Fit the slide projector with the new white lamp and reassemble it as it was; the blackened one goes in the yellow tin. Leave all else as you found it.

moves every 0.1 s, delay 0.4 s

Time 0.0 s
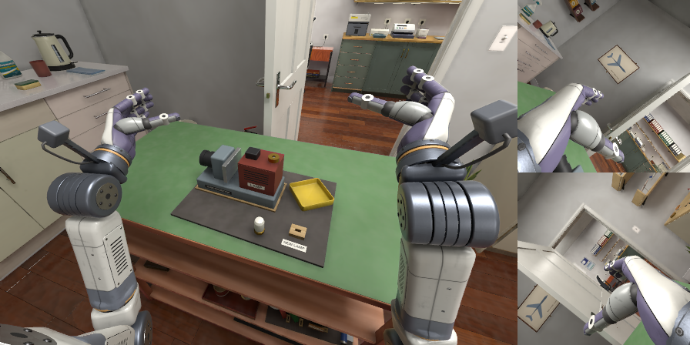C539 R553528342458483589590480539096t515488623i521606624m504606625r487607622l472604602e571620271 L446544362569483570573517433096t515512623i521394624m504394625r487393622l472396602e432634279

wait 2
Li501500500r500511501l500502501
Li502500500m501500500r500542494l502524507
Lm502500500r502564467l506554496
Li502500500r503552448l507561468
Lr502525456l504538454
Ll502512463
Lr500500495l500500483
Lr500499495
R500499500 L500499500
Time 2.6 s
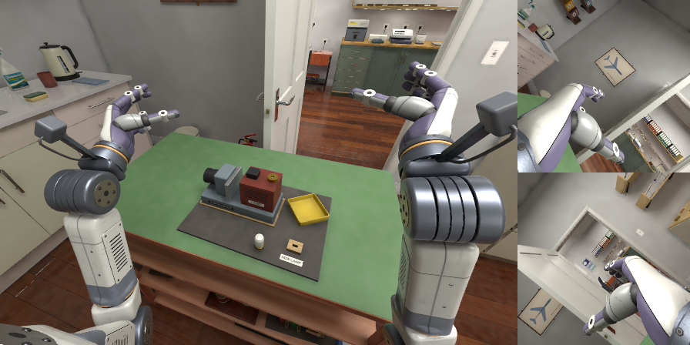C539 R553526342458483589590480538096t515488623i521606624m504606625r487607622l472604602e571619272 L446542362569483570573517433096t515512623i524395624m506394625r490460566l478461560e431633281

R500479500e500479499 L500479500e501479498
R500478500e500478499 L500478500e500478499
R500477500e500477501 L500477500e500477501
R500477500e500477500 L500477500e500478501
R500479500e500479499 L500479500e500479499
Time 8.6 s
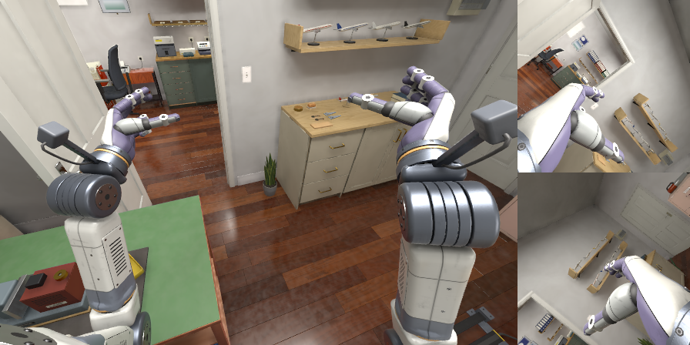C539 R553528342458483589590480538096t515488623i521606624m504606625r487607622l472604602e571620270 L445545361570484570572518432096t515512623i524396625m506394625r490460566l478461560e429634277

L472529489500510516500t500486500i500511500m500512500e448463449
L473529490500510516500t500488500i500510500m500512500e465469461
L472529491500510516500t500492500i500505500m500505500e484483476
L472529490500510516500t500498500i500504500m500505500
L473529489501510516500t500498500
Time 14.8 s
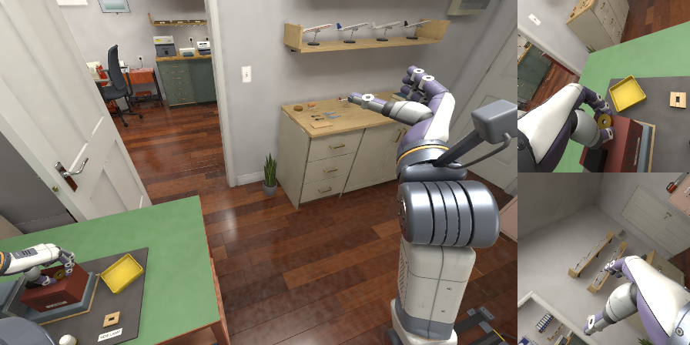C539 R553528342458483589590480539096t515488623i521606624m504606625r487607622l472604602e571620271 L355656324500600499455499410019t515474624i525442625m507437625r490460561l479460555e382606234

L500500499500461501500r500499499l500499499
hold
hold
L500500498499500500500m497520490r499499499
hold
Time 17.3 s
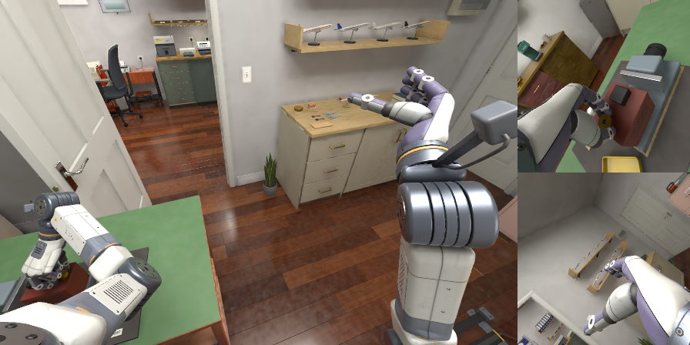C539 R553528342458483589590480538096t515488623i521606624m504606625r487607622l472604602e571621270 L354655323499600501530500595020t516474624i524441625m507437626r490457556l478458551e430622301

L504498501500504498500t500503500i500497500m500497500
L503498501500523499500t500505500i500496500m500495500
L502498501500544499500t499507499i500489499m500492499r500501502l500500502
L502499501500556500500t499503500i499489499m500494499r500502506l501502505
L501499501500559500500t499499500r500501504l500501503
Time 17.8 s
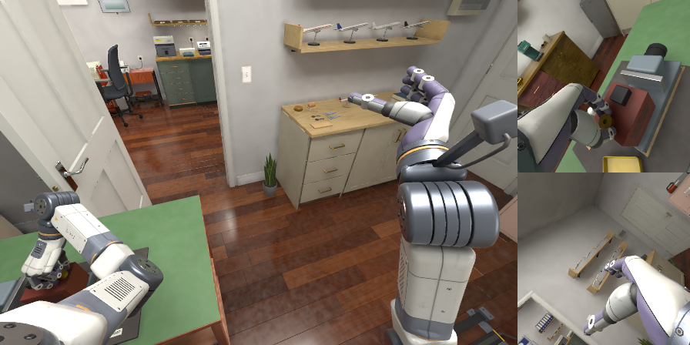C539 R553528342458483589590480538096t515488623i521606624m504606625r487607622l472604602e571620270 L354655323499600500530500595023t517475625i524439626m507435626r490457556l478458551e431621302

L501500501500559500500i499499500m499500500r500501503l501502505e504525445
L500500501500559500500i500502500r500502504l500501504
L500500500500558500500
L500500500501558500500e478508443
L500501500501559500500r500500502
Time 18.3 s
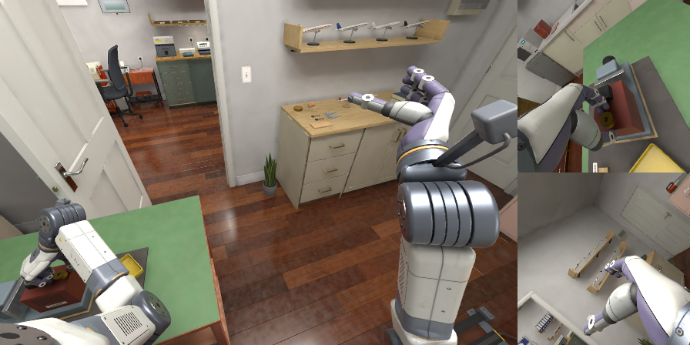C539 R553528342458483589590480539096t515488623i521606624m504606625r487607622l472604602e571620271 L354654324501600500590499543038t516480624i523426625m507428625r490459561l478460555e437632287

L500500499501559500500l501500501
L500500499501558499500r500499501
L500500499501559499500
L499500500501558499500e450476475
L499499500501558499500
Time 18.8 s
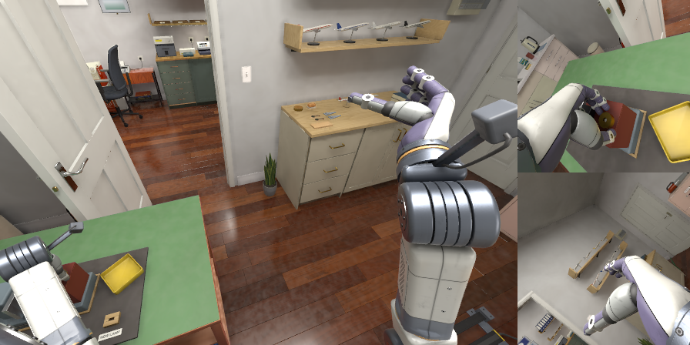C539 R553528342458483589590480539096t515488623i521606624m504606625r487607622l472604602e571620271 L355655324500600499583500444035t516478624i524428625m506429625r490461565l478461559e429638258

L499499500500559499500e451471501
L499500500500559499500
L499500500500558499500
L499499500500558499500
L499499499500558499500
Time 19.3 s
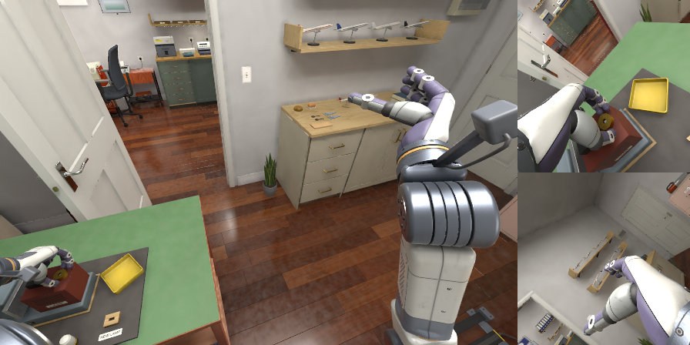C539 R553528342458483589590480539096t515488623i521606624m504606625r487607622l472604602e571620271 L355655324499600500495500400035t516478624i524428625m506429625r490460566l479461560e406629241

L499499500500558499500e465457535
L499499500500558500500e464447533
L499500499500558500500e470446535
L499501499500558500500t499499500
L499501500500554499500
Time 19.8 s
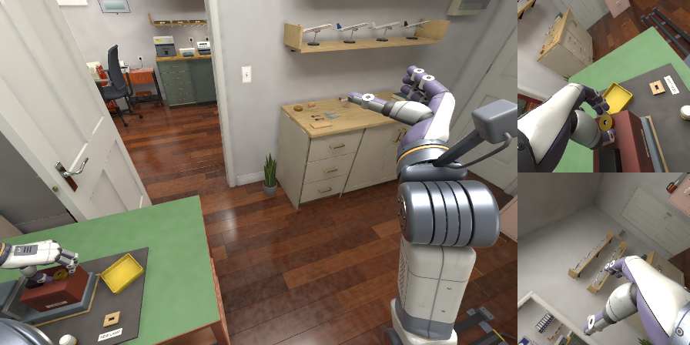C539 R553528342458483589590480538096t515488623i521606624m504606625r487607622l472604602e571620271 L356655323500600500411500454035t516478624i524428625m506429625r490460566l479461560e384611251

L499501500500535499500
hold
L500501499500502500500
L500500499
hold
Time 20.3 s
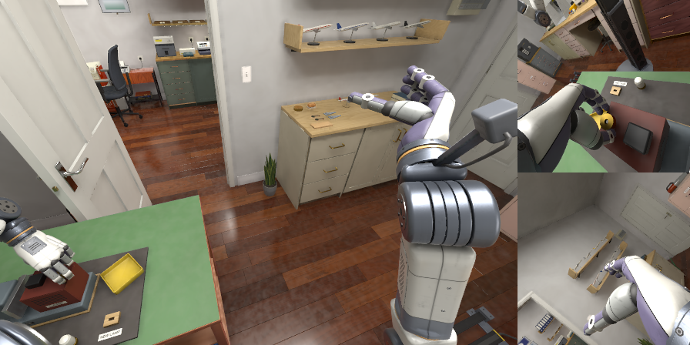C539 R553528342458483589590480538096t515488623i521606624m504606625r487607622l472604602e571620271 L355655323500600500412500548035t515478625i524428625m506429625r490460566l479461560e372590269

Lt500495500i500504500m500505500
L501501501e498495500
Lt500499500i500504500m500505500e498494500
L500501499i500504500m500505500
Li500504500m500505500
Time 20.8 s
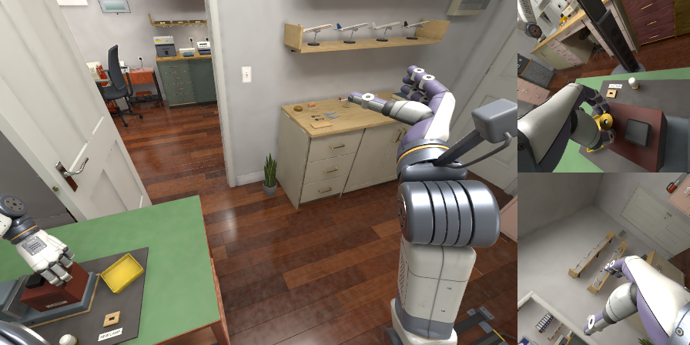C539 R553528342458483589590480538096t515488623i521606624m504606625r487607622l472604602e571620271 L355655323500600500415500552035t515478625i524428625m506429625r490460566l479461560e373590272

Li500504500m500505500
L500500500500488500500i500504500m500505500e496495494
L500500500500466500500i500504501m501500500e493494480
L500500500500449500500i500504500m500499499
L500500500500443500500t500496500i500501500m500503499
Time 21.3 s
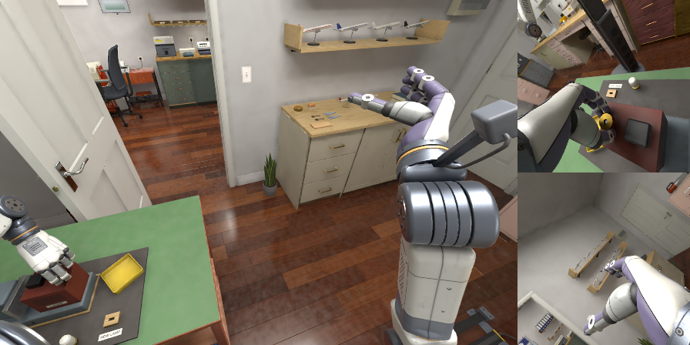C539 R553528342458483589590480538096t515488623i521606624m504606625r487607622l472604602e571620271 L355655323500600500415500552027t515478625i524435625m506437625r490460566l479461560e372588272

L500500500500441500500t501489498i499503498m499507498r500500499l500500499
L500499500500441500500t501482496i499506498m499511497r500500497l500500497
L500500500500442500500t502478494i498509497m499513495
L500500499501441500500r500500497
L500500499501442501500i499509497m500514494r500500497l501500498
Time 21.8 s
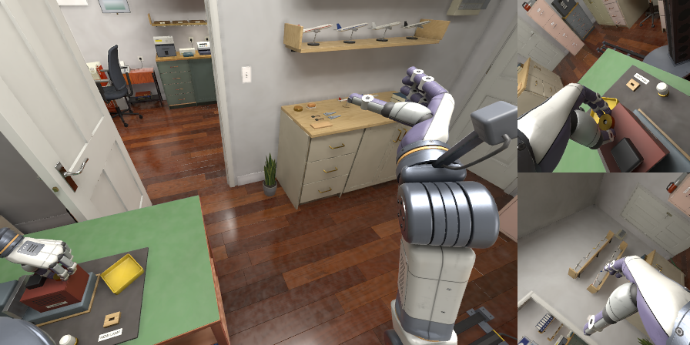C539 R553528342458483589590480539096t515488623i521606624m504606625r487607622l472604602e571621270 L355656323500600500401500484024t515477625i524439626m506437626r490460566l479461560e371590259

L500500499500444501500l501499498e526523460
L500500499500445500500r500500497l501499498e530528471
L500500498500446500500t501481494i498509497m500515493r499500497l500500498
L501500498500446500500e531530492
L501500498499444500500r500499498l500500498
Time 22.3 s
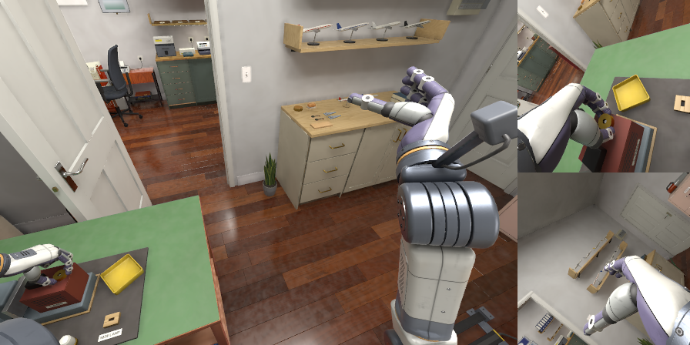C539 R553528342458483589590480539096t515488623i521606624m504606625r487607622l472604602e571621270 L355655323500600500463500407021t515474624i524440625m506437626r491460561l479461556e378601232

L501500498499443500500
L502500498499441501500
L502500498499440501500t500482495m499517493r499499499l500499499
L502500498498441500500
L502500498498442499500
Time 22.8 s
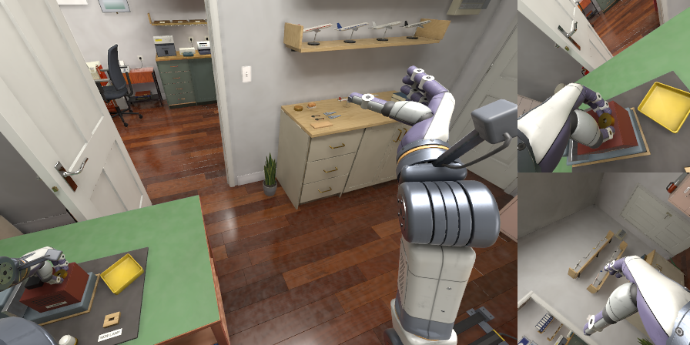C539 R553528342458483589590480538096t515488623i521606624m504606625r487607622l472604602e571620270 L355655324501600501556500417020t516473624i524439625m507436626r490460558l479460553e394615224

L502500499498441499500r500499499l500499499
L503500499498441500500
L503499499498441500500e522498571
L502499499499441499500e531491580
L502499500499441499500t497480494m499514494r500499500e536480588
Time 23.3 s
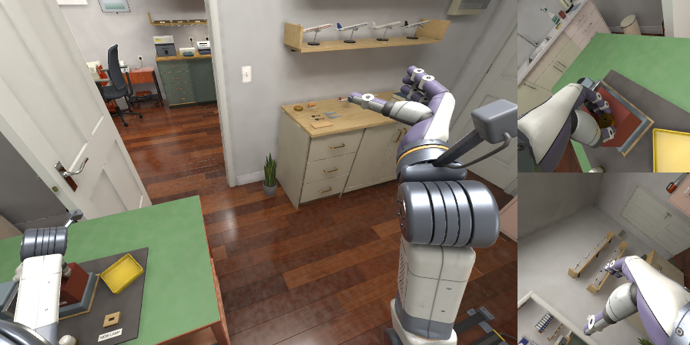C539 R553528342458483589590480538096t515488623i521606624m504606625r487607622l472604602e571620270 L354655323500600502600500505021t517474624i524439625m507437626r490459557l478459552e410631247

L504499501499448499500e529472581
L505499502498470499500t498478494i498507498e515478548
L504499502499490499500e505490518
hold
hold
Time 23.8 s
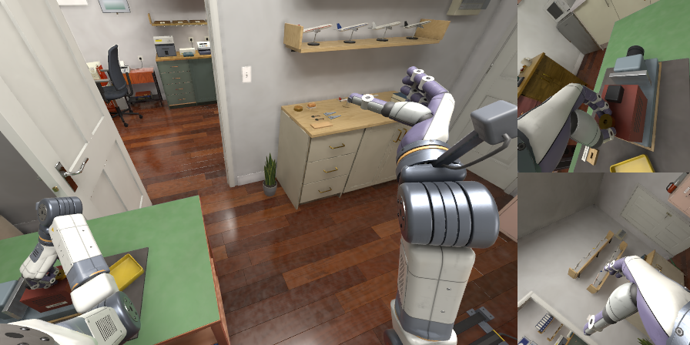C539 R553528342458483589590480538096t515488623i521606624m504606625r487607622l472604602e571620270 L354655323500600501546499589021t516475625i524441625m507438626r490457556l478458551e423629285

Lt498481495m499513495
L503498502t499492498i499503499m499506498e504498505
Lt500501500i500499500m500499500
L503497502500504500500t500503500i500497500m500498500
L503497502500523500500t499505500i500496500m500496500
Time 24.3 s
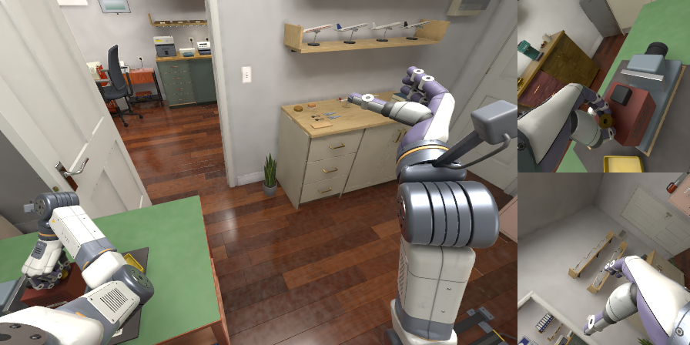C539 R553528342458483589590480538096t515488623i521606624m504606625r487607622l472604602e571621271 L354655323500600501530499595021t516475625i524440625m507438626r490457556l478458551e427624297

L502497502500545500500t499507500i500490500m500490499r500502502l500501501
L501498501500556500500t499502500i499491499m499491498r500501504l501502505
L500499500500559500500t499499500m499495499r500503505l500501504e505526445
L500500500500558500500i500499500m499500500r500501506l501502504
L500500501500559500500m500502500l501502503
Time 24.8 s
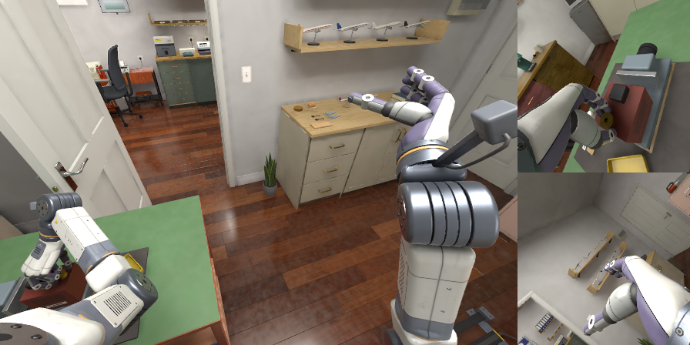C539 R553528342458483589590480538096t515488623i521606624m504606625r487607622l472604602e571620270 L355655323500600501548499588029t516479625i524434626m507434627r490457556l478458551e429625296

L500500501500559500500t500499500r500499503l501501503e485509440
L500499501501559500500i500501500r500500502
L500499500501558500500r500500502
L500499500501558500500l500500501
L500500500501558500500l500500501
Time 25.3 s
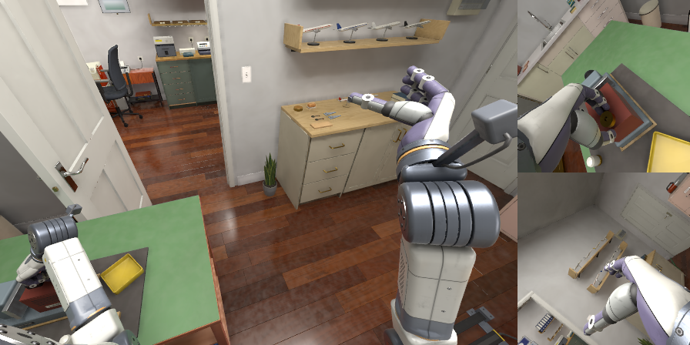C539 R553528342458483589590480539096t515488623i521606624m504606625r487607622l472604602e571620271 L355654324501600499600499503036t515479625i524428626m506429625r490460564l479461557e431637269

L500500500501559499500
L500500500501559499500
L499499500501557499500e454470491
L499499500501558499500
L499499500500559499500
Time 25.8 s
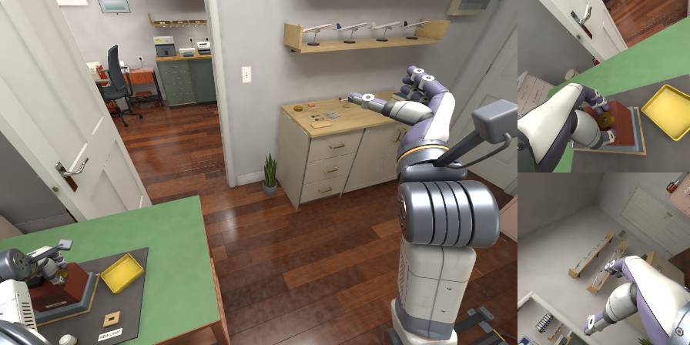C539 R553528342458483589590480539096t515488623i521606624m504606625r487607622l472604602e571620271 L355654324499600499554500416035t515479625i524428626m506429625r490460566l479461559e415634242

L499500500500558499500e460469528
L499500500500559499500
L500499501500559499500
L499499500500559499500
L499499500500558500500e473459542
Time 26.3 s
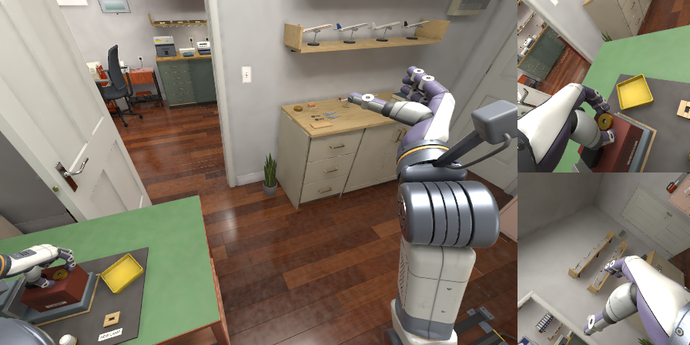C539 R553528342458483589590480539096t515488623i521606624m504606625r487607622l472604602e571620271 L355654323499600500456499410035t515479625i524428626m506429625r490460566l479461559e392618238

L499500500500558500500e475451540
L499501500500557500500
L498501499500554500500t500499499
L499501499500535500500
L500500500500515500500
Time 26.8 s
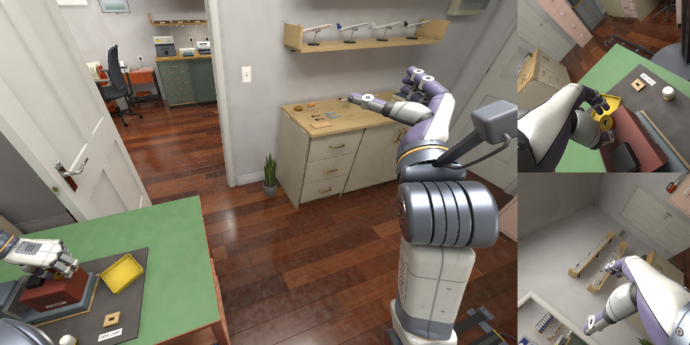C539 R553528342458483589590480538096t515488623i521606624m504606625r487607622l472604602e571620270 L355654323500600500400500493036t515479625i524428626m506429625r490460566l479461559e376601257

hold
Lt499500500
Lt499499501
Lt500496501i500506500m500505500e498496501
L500501500t500495500
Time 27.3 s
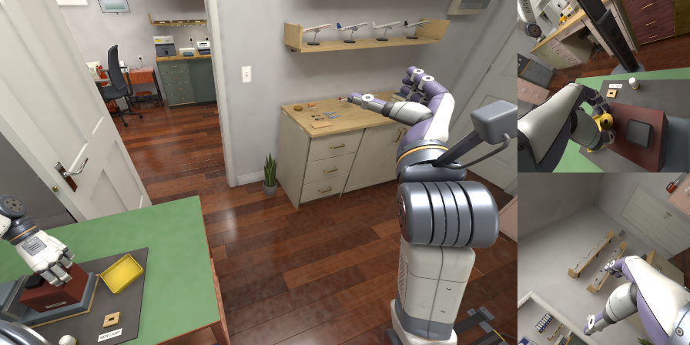C539 R553528342458483589590480539096t515488623i521606624m504606625r487607622l472604602e571620270 L355655323500600500415500552035t515478624i524428626m506429625r490460566l479461559e372589271

Lt500500499i500506500m500505500
Li500506500m500505500
Lt500501500i500506500m500505500
Li500506500m500505500
L500500500500488500500i500506500m500505500e495492495
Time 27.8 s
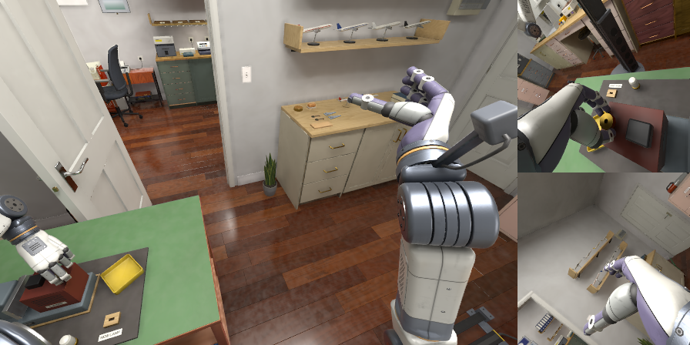C539 R553528342458483589590480539096t515488623i521606624m504606625r487607622l472604602e571621270 L355655323500600500415500552029t515477625i524433626m506433625r490460566l479461559e372588271

L501501501500466500500t501494499i499503499m500502499e491491481
L501501501500449500500t501486497i499505497m500504497r500500498l500500498
L500501501500442500500t502480495i498508496m499508496r500500497l501500497
L500500500500441499500t501482496
L500499500501441500500t502482495i498509497r500500497l501499497
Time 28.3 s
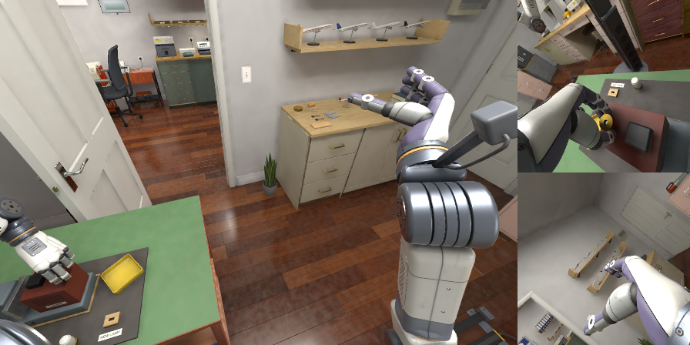C539 R553528342458483589590480539096t515488623i521606624m504606625r487607622l472604602e571621270 L355655323500600500409500542025t515479625i524440626m506438626r490460566l479461559e371587270

L500499500501442500500m500509496r500500497
L500499500500441500500l500500498
L500499499500443500500t502483496r500500497l500500498
L500499499501445500500e528525461
L500499499501447501500t502484496r500499497l500499498e532532472
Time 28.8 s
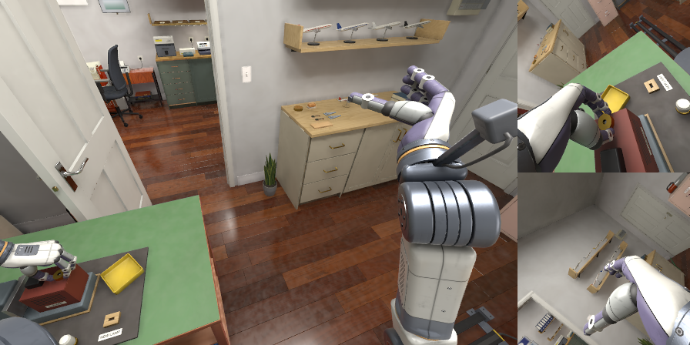C539 R553528342458483589590480539096t515488623i521606624m504606625r487607622l472604602e571620271 L355655323500600500416500445021t514475624i523440625m506438625r490460562l479460556e372593247

L500500499500446501500
L500500499500446501500e530530492
L500500498500444500500t502486496i498511496m499512495r499499499l500499499
L500500498500442500500
L501500498499441500500
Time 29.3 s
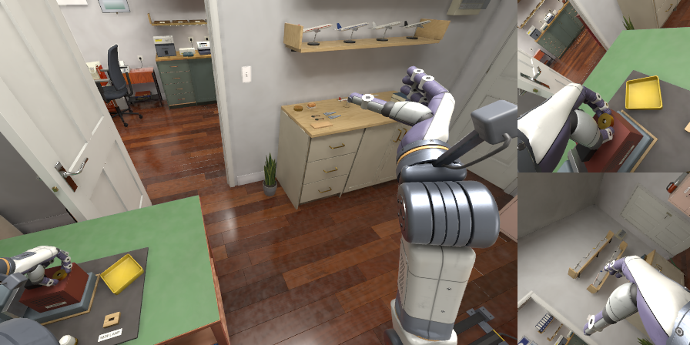C539 R553528342458483589590480539096t515488623i521606624m504606625r487607622l472604602e571620270 L355655323500600500499500400021t514474624i524439625m506436625r491459558l479460553e384605226

L501500498499441500500r500499499l500499499
L501500498498442500500
L502499498498441500500
L502499498498441500500
L502499498498441500500t498486496e516505564
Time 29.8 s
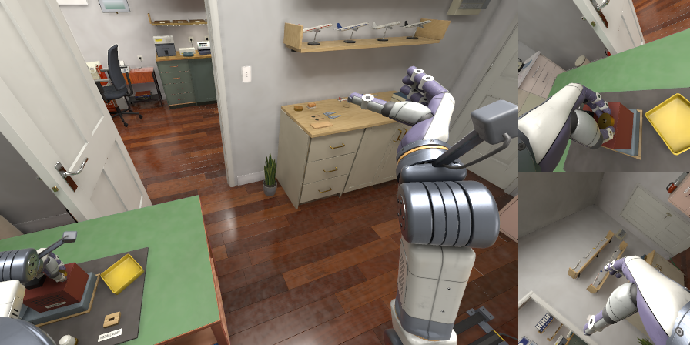C539 R553528342458483589590480538096t515488623i521606624m504606625r487607622l472604602e571620270 L355655324501600501584500445021t516473624i524439625m505436625r490458557l478459552e400623230

L502499498498441500500
L502498498499441500500e529494578
L502498499499444499500e542486588
L504499500499448499500t498482495i499508497m500508496e538474586
L505499501498465499500e521476557
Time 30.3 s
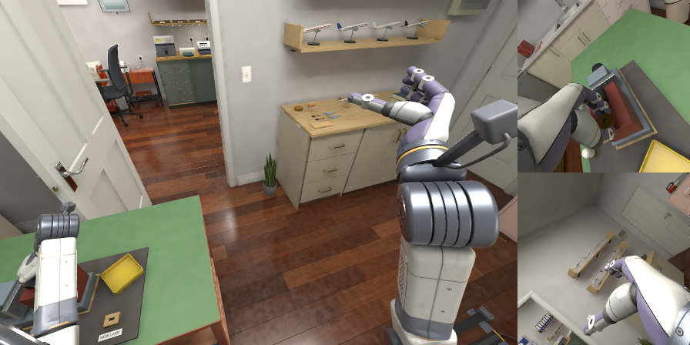C539 R553528342458483589590480538096t515488623i521606624m504606625r487607622l472604602e571620270 L354655323500600501590499543021t517474624i523439625m505438625r490458556l478458551e412632259

L505499501498485499500e508487525
hold
hold
hold
L504498501t499490498i499505499m500506498
